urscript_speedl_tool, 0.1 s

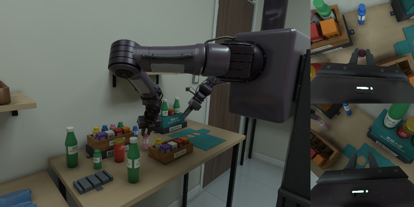R 189 314 1147, -57 82 4, 8 0 100, 33. L -41 361 953, -20 83 52, 93 0 36, 23. Base. Camera 458, 1 20 98, 100 -3 0

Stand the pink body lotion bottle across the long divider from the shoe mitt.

speedl(in_tool([0.000, 0.000, 0.000, 0.00, 0.00, 0.00]), a=5) # right
rq_move(179) # right
speedl(in_tool([0.074, 0.073, -0.155, -0.27, 0.00, 0.41]), a=5) # left
rq_move(209) # left
set_base([0.000, 0.000, 0.00])
